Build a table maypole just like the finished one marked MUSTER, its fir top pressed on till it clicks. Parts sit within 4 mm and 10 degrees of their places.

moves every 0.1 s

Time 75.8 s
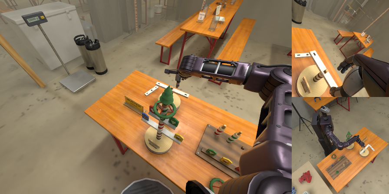C550 R542613371499600500523500597043t512512604i520567605m505567605r492534556l482533550e587555303 E487550

B501501479
B502502464
B503503450
B504504439
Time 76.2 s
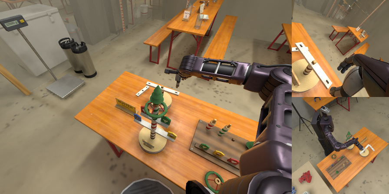C550 R542613371499600500523500597043t512512604i520567605m505567605r492534556l482533550e585555305 E487550

B504504431
B504504427
B504504426
B504504427
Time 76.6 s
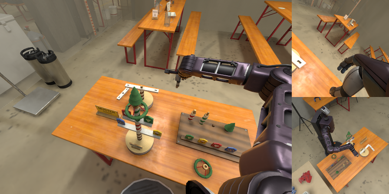C550 R542613371499600500523500597043t512512604i520567605m505567605r492534556l482533550e585555305 E487550

R499499499 B504504431
B504504440
B503503452
B502502466
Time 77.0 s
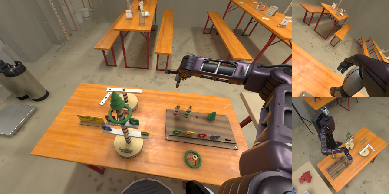C550 R542613371499600500523500597043t512512604i520567605m505567605r492534556l482533550e586555304 E487550

B501501481
hold
hold
hold
